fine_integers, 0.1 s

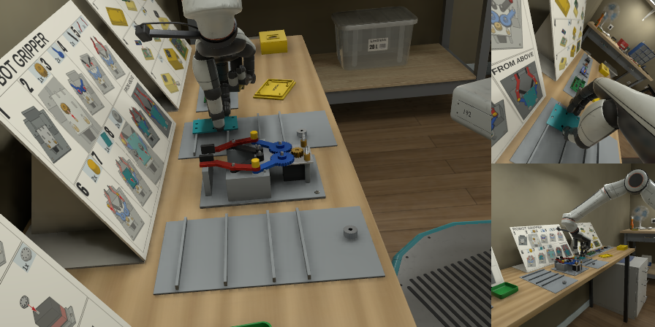R 655 -205 833, 0 0 -100, -35 -94 0, 36, tips 21 38 176, 33 93 178, 9 97 178, -14 57 88, -30 57 79. Camera 914 695 1255, -28 -82 -50, -93 36 -9
65471,-20520,83289,30895,-5624,-55,3572,2085,3792,17635,3344,9260,17787,921,9729,17781,-1381,5684,8793,-2980,5689,7899

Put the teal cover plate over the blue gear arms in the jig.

65468,-20528,83220,30903,-5623,-60,2117,2240,4913,17368,3273,8746,17667,894,9174,17626,-1381,5783,8393,-2980,5789,7599
